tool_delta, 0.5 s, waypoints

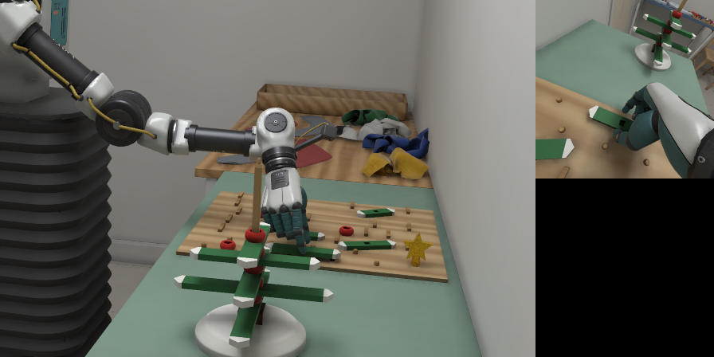R 91 475 1282, 33 94 -5, -17 0 -98, 20, tips 15 22 124, 15 71 125, 6 43 75, -10 40 66, -21 39 60. Base. Camera 513, 1 27 96, 100 -5 0

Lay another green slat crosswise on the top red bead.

R499500502500500500494t500505500i500496500m500500500r500500500l500500500 B500500500
